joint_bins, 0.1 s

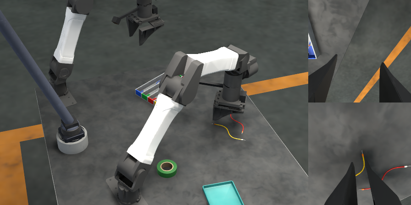R joints 15 43 63 75 89 58, 461 -152 45, -2 1 -100, 68 73 0, 20. L joints -1 23 74 82 91 1, 393 307 134, 2 1 -100, -4 100 1, 75. Camera -349 -1251 1152, 37 70 -61, 88 -48 -2

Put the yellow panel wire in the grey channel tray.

128 130 128 127 128 128 68 128 128 128 128 128 128 253
